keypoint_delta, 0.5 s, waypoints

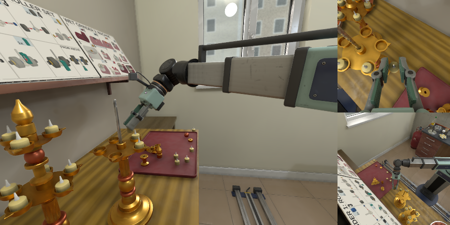R -134 151 470, -64 67 -37, -50 0 87, 21. Camera 403, -1 25 97, 100 6 0

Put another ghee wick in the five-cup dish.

R467490445496498504501498496
